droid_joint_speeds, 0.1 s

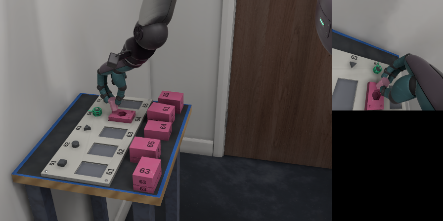R joints 9 73 5 91 29 -25 -19, 610 -66 55, 3 -1 -100, 93 -36 3, 13, tips 15 33 124, 24 62 126, 6 60 125, -10 43 56, -22 42 51. Torso joints 888. Base. Camera 260 761 572, 21 -82 -53, -97 -24 -1

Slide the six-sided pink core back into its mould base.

[0.05, 0.03, 0.04, 0.06, -0.06, -0.09, 0.01, 1.00, 0.000, 0.000, 0.000, 0.000, 0.000, 0.000, 0.000, 0.000, 0.000, 0.000, 0.000, 0.000, 0.000, 0.000, 0.000, 0.000, 0.000, 0.000, 0.00]
